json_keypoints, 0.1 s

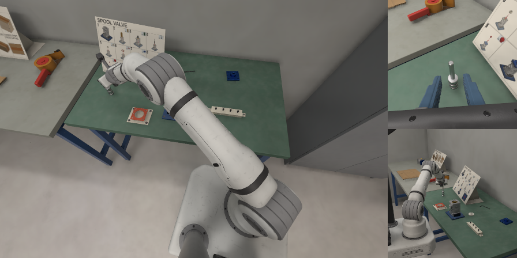R 457 770 154, 28 75 -60, 94 -34 1, 35. Camera -15 167 767, 45 13 -88, 28 -96 0
{"arm": {"points": [423.7, 679.9, 226.0, 431.0, 779.6, 154.1, 482.8, 761.0, 154.6]}}

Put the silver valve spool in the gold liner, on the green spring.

{"arm": {"points": [428.3, 697.0, 212.9, 435.5, 796.6, 140.8, 487.3, 778.0, 141.3]}}
